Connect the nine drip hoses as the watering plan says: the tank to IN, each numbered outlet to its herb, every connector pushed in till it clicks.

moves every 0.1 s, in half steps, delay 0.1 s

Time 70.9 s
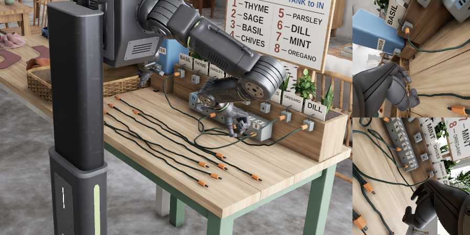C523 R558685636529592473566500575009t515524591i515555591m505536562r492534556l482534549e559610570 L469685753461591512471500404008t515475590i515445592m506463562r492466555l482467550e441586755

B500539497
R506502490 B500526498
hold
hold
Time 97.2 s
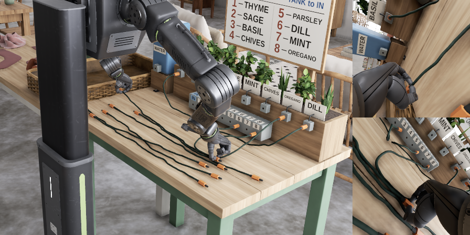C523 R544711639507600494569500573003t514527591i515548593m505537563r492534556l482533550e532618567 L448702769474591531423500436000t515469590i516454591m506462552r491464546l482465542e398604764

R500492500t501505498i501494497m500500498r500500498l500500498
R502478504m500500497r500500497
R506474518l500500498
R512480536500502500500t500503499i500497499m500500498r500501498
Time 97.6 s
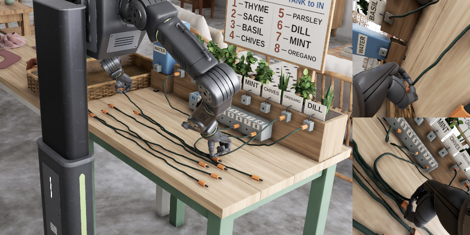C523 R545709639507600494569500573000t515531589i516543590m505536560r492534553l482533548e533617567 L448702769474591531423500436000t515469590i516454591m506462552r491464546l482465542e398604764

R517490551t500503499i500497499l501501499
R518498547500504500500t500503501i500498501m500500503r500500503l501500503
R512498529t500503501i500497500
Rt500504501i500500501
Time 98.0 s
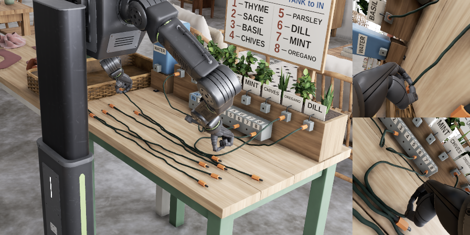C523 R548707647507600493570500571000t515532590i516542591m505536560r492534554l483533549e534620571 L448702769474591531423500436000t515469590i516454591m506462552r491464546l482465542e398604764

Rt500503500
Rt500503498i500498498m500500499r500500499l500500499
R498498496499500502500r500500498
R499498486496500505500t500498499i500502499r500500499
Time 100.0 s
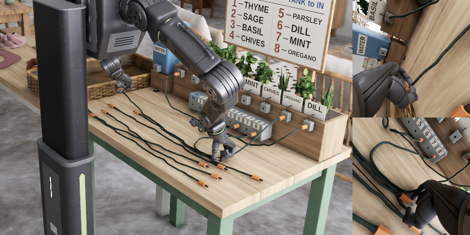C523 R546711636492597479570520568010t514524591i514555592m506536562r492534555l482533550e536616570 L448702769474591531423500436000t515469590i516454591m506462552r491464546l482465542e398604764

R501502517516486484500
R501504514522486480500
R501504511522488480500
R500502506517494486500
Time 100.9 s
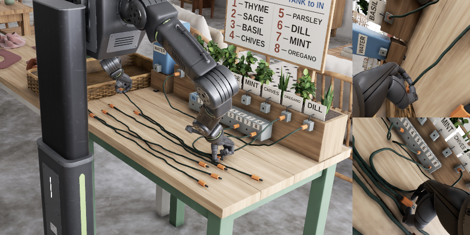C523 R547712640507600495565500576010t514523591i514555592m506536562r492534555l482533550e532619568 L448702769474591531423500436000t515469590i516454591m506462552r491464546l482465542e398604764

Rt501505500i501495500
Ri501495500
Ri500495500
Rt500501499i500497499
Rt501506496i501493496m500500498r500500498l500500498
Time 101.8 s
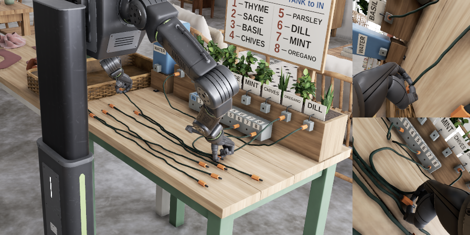C523 R547712640507600495565500576003t514527590i515549591m506536559r492534553l482533548e532619568 L448702769474591531423500436000t515469590i516454591m506462552r491464546l482465542e398604764

R501474508r499501499l500501498
R505474525500502500500t500504498
R509482542500504500500
R512494552t501505498i501495498
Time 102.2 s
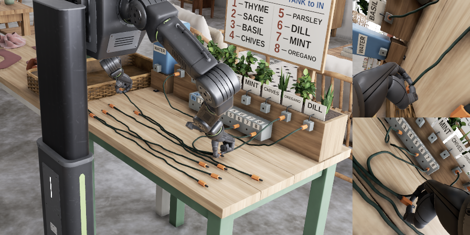C523 R548709642507600495565500576003t514527590i516549592m506536557r491535551l482534546e533617568 L448702769474591531423500436000t515469590i516454591m506462552r491464546l482465542e398604764

R511506549500504500500
R507520532t501507498i500493497r500500499e504526532
R501526517i500494497
R500520506t501503499i500498498m500500501r500500501l500499501
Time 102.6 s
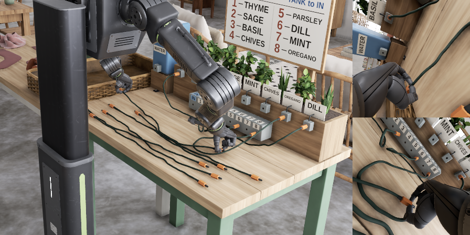C523 R550710650506600494567500575003t514527590i516548592m506536557r491535551l482534546e534622573 L448702769474591531423500436000t515469590i516454591m506462552r491464546l482465542e398604764

Rt501497501i500505499m500499503r500500503l500500501
Rt501494501i499509500m500499503l500500501
Rt501493501i499509501m500500503l500500501
Rt500494500m500501503r500500502l500500501
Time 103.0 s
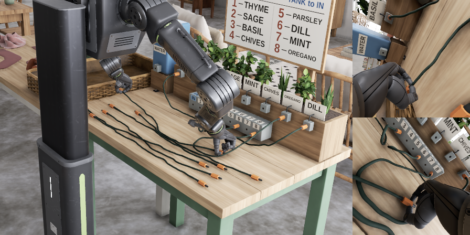C523 R550712651506600494567500575007t514525591i515553591m506535560r491535553l482534547e534624575 L448702769474591531423500436000t515469590i516454591m506462552r491464546l482465542e398604764

Rt500496499l500500501
Rl500500501
R497496497r500499501
R497486497l501500501
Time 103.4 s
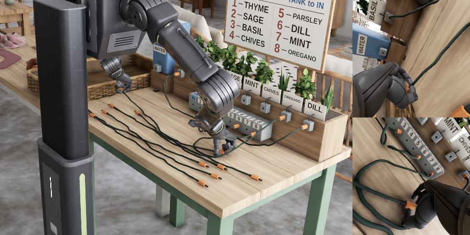C523 R550712651506600494567500575015t514519590i514558592m506536563r491535555l481534548e534624575 L448702769474591531423500436000t515469590i516454591m506462552r491464546l482465542e398604764

R498474499t500503501i500496500l501499501
R497460500497500497500t500504501l501499501
R495456503494500492500t500504500
R488468508486500483500t500500499i500499499
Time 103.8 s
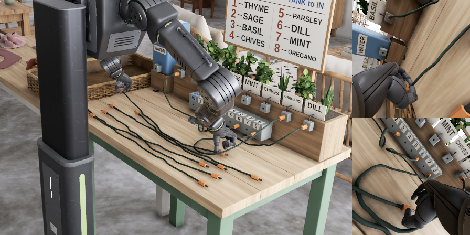C523 R550708651507600494567500575012t514521591i514555592m506536563r491534556l482533550e534622574 L448702769474591531423500436000t515469590i516454591m506462552r491464546l482465542e398604764

R483484514478500476500t501503498i501496498m500500499r500500499
R479494516475500474500t500501500i500499500m499500500r500501500
R480498517475500474500t500502500i500497500m500500499
R483498514480500478500t500499501i500502501m500500501r500500501
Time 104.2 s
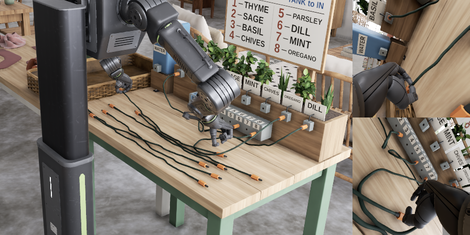C523 R548704653519597483567500575008t515524590i515553591m505536562r491534555l482533550e534625577 L448702769474591531423500436000t515469590i516454591m506462552r491464546l482465542e398604764

R487500510486502483500t500500501r500499500
hold
hold
Rm500500499
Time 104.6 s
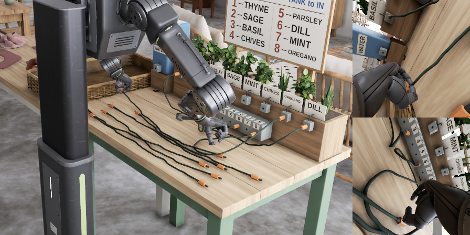C523 R546704655530592473567500574009t514524591i515554592m505536563r492533556l482533550e532631582 L448702769474591531423500436000t515469590i516454591m506462552r491464546l482465542e398604764

R498498499t500500499
Rr500501500
R498498496500496500500
R496492489500488500500
R494488479500480500500
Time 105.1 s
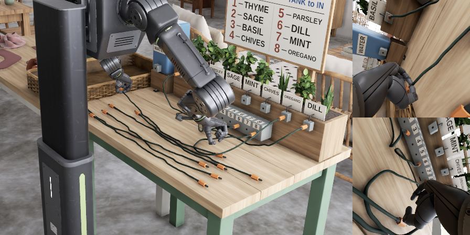C523 R546704655530591473567500574009t514524590i515554592m505536562r492534556l482533550e532631582 L448702769474591531423500436000t515469590i516454591m506462552r491464546l482465542e398604764

R492486469498474499500
R491490464498470499500
R491500467500474500500
R493506474500482500500
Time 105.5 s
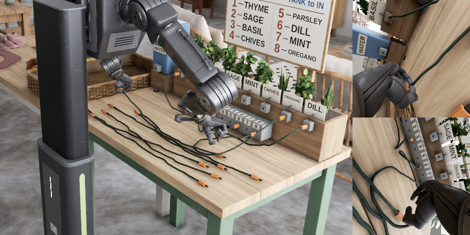C523 R545702651534591477555500584009t514524590i515554592m505536562r492534556l482533550e533625576 L448702769474591531423500436000t515469590i516454591m506462552r491464546l482465542e398604764

R496508483500490500500
hold
hold
hold
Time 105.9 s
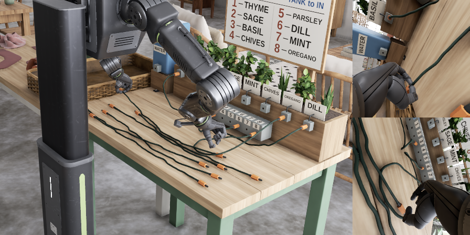C523 R544703647536591480548500588009t514524590i515554592m505536562r492534556l482533550e533622573 L448702769474591531423500436000t515469590i516454591m506462552r491464546l482465542e398604764

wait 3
R497510500502498501500t500501500
R494522500502496501500t500503499i500497499r500500499
R493530499502496501500t500502500i500498500r500499500e499510510
R496530499t500503499i500497499r500500499
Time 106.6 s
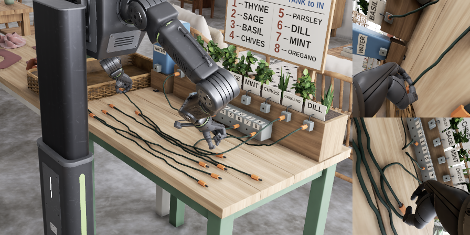C523 R544705648536591481547500588007t514525590i515554591m505536562r492534555l482533550e533623573 L448702769474591531423500436000t515469590i516454591m506462552r491464546l482465542e398604764

R498526499500498500500t501506498i501494497m500500498r500500498l500500498
R498522499t500499500i500499500m500500501r500501500l500501500
R498516499t500498501i500502501m500500501r500500501l500500501
R498510499t500497502
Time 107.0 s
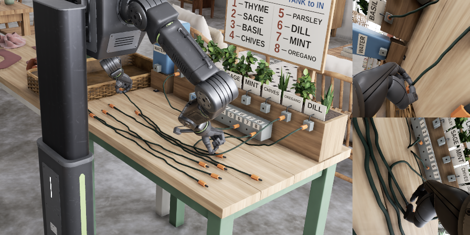C523 R543710647536591481545500589001t515529589i516549590m505536561r492534554l482533549e533625575 L448702769474591531423500436000t515469590i516454591m506462552r491464546l482465542e398604764

R498506499
Rt500499501
hold
Rt501503500i500498500
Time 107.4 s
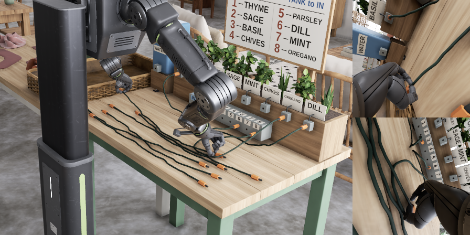C523 R543711648536591482545500589005t514527590i515552591m505536562r492534556l482533550e532626575 L448702769474591531423500436000t515469590i516454591m506462552r491464546l482465542e398604764

Rt500505500i500496500
Ri500496500
Rt500503500i500496500
Rt501500500i500496500
Rt501503498i501496498
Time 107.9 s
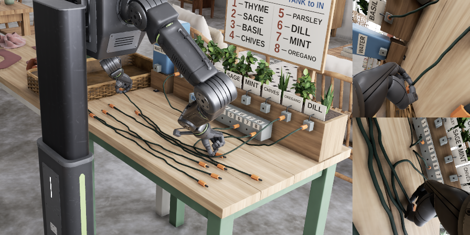C523 R543711648536591482545500589000t514531591i515549592m505536562r492534556l482533550e532626575 L448702769474591531423500436000t515469590i516454591m506462552r491464546l482465542e398604764

Rt502512492i503488492m500500498r500500498l500500498
Rt503521486i504482486m500500497l501500498
R498498499t504522484i505480484r500500497
R498492499t503519488i504483488m500500497l501501498
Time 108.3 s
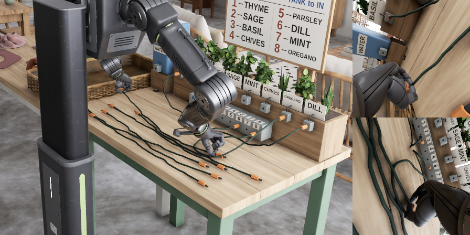C523 R543711648536591482545500589000t514531591i515547591m506536561r492534554l482533549e532626575 L448702769474591531423500436000t515469590i516454591m506462552r491464546l482465542e398604764

R498486499t502514491i503487492r500500498
R497476500t502512493i502489494m500500497r500500498l500500498
R493466502r500500498l500500498
R485454506m500500497r500500498
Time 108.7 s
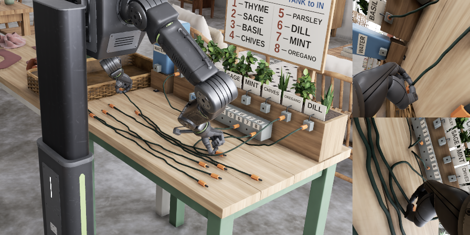C523 R543709648536591481545500589000t515531591i515547592m506536557r492534552l483533547e533625575 L448702769474591531423500436000t515469590i516454591m506462552r491464546l482465542e398604764

R481448507
R485462506t502513492i502488492m500500498r500500498l500500498
Rt502515491i502486491m500501498
Ri502487491r500501498l500501498
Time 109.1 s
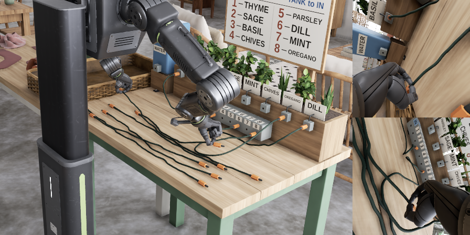C523 R541701649536591482545500589000t515531591i516547592m506536554r492534550l482533545e534622573 L448702769474591531423500436000t515469590i516454591m506462552r491464546l482465542e398604764

Rt502512493i502489493
hold
R500498500r499501499l500501500 L503496497500502500500
R505492507500494500500 L521488494502508501500
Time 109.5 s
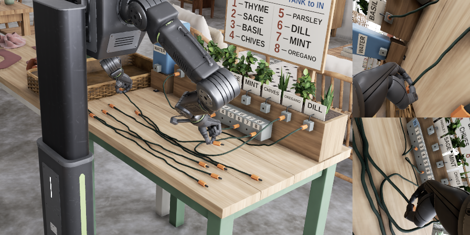C523 R540701649536591482545500589000t515531591i515547592m506537553r492535548l482534543e534622573 L448702769474591531423500436000t515469590i516454591m506462552r491464546l482465542e398604764

R514484514497488500500 L543480489500518503500
R523474522496480502500 L569468483500530506500
R529470527494476500500 L588460480499538507500
R531468531494472500500 L598456473499542507500e552486513
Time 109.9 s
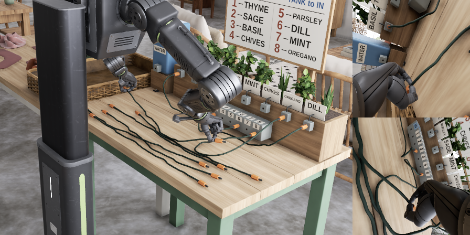C523 R543698652537591483539502592000t515531591i515547592m506537553r491535547l482535543e535621574 L455699768476591534417499444000t515469590i516454591m506462552r491464546l482465542e400603765

R531468531494470500500 L602456466499542507500e562484513
R530470530493470499500t501512493r500501500 L603460456499544507500e572484511
R528474529493470499500t502514491i503488492 L603464446499544507500
R524480528493468499500t502516490i503486490 L602468437499542507500
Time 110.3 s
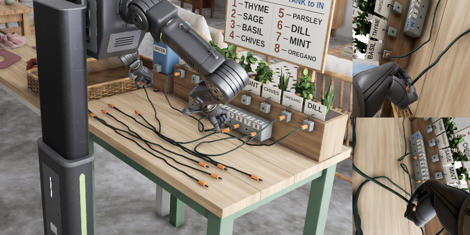C523 R549693657540591486522506597000t515532590i516546592m506537553r491535547l482535543e540616576 L474691762481590540406494468000t515469590i516454591m506462552r491464546l482465542e411601767

R521484525494468500500t502513492i503488492 L599472429499540507500
R516490521494468500500t502515491i503486491 L594478420499540507500e597494490
R513494519494468500500t503517489i504484489 L592484413499538507500e602494484
R510498516493468499500t503518488i504483488 L589486410500536506500e603496477
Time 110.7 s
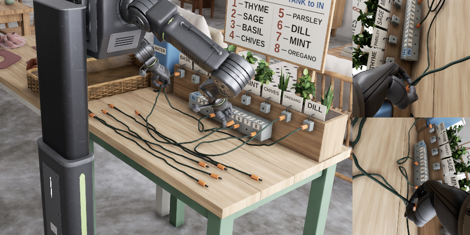C523 R553690663542590490502510599000t515532590i516546592m506537553r491536547l482535543e544613578 L493686750487589543401489493000t514469590i516454591m506462552r491464546l482465542e426600767

R507502514493470499500t503520486i504482486 L587488409500536506500e601498470
R504504514493470499500 L586486407499536504500t502487492i503512492m500500501
R501508511492470501500 L586488407498536506500t502488493i502511493
R501508511492468501500t503521485i504481485 L587488409498536506500t502486492i503513492
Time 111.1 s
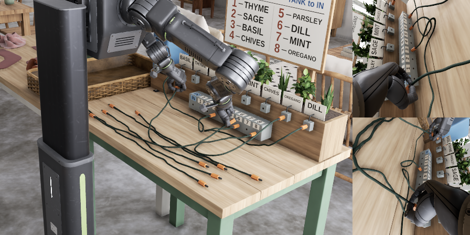C523 R555691665544589494483515597000t515532590i516546592m506537553r491536547l482535543e546611581 L509684734494589546402485516000t515469590i516454591m506462552r491464546l482465542e445599762

R501508511492468501500t503522484i504480484 L586488410499536507500t502484490i503515490e595484446
R503508513494468500500 L586486410500536506500t503482488i504516488e590488440
R503508513494470500500 L584486409499536504500t503480486i504518486e576504438
R503510515493470499500 L586486407499536504500t504478485i505519485e557526438
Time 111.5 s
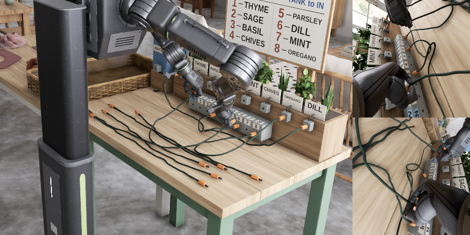C523 R556692668545589499464519591000t515533590i516546592m506537553r491536547l482535543e549609585 L526683717500588547409480537000t514468590i516454591m506462553r491464546l482465542e462597752

R506514518492468501500 L584488409498536506500e557524433
R517526527492470501500 L586488413498536506500e566508422
R530536533493472499500e525490579 L590490421499536504500e561508418
R537542537494480500500e520496582 L596496448499534504500e544528420
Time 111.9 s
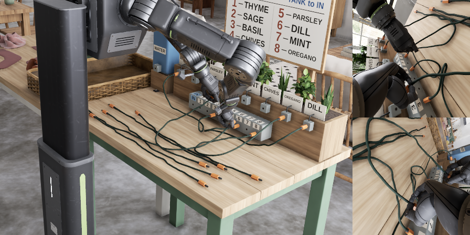C523 R557696671544590504447523581000t515533590i516546592m506537553r491536547l482535543e553606592 L542681701506589545421476557000t514468590i516454591m506462553r491464546l482465542e474600740

R538538535497486500500e514500577 L596504479499532504500e528548424
R528530529498492499500e505506559 L576508509499524502500e515550439
R519520521 L550510524500516500500e506542453
R508510512498498499500 L523508522500508500500
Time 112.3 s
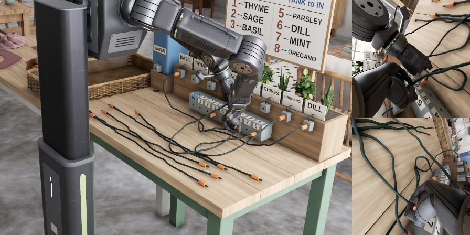C523 R564703678543590506438525575000t515533590i516546592m506537553r491536547l482535543e555606605 L560681694512589543435474571000t514468590i516454591m506462553r491464546l482465542e480606726

hold
hold
R497498500 L497500503500500497500t503480487i504518487
Lt502484491i503515491m500500499
